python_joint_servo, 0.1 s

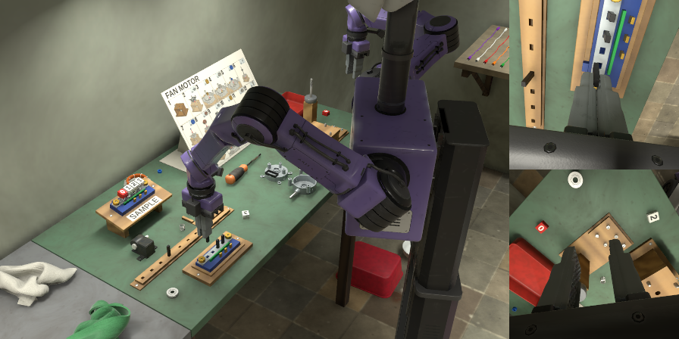R joints 67 138 101 96 75 101 74, 126 -704 1041, 0 0 -100, -56 83 0, 32. L joints 130 2 31 99 -24 -50 126, 479 67 929, 0 0 -100, -90 44 0, 5. Torso joints 783. Base. Camera 159 1236 1916, 13 -82 -55, -99 -15 -1
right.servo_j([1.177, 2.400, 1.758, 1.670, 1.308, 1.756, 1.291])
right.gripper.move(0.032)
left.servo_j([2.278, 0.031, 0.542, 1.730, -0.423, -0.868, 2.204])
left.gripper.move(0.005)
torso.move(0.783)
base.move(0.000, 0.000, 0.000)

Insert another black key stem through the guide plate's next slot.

right.servo_j([1.177, 2.400, 1.759, 1.671, 1.308, 1.757, 1.292])
left.servo_j([2.242, -0.014, 0.516, 1.750, -0.456, -0.777, 2.218])
left.gripper.move(0.000)
